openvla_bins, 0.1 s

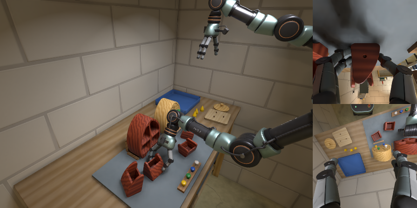R 276 -263 860, -1 88 47, -75 30 -59, 126, tips 0 -75 146, 12 74 147, -12 74 147. L 8 283 770, -37 93 -1, 72 28 -64, 56, tips 0 37 145, 12 -38 146, -12 -35 147. Base. Camera 1520, 1 -88 -47

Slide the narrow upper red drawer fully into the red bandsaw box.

128 128 128 128 128 128 255 128 128 128 128 128 128 128 128 128 127 127 128 128 128 128 82 128 128 128 128 128 128 128 128 128 128 128 128
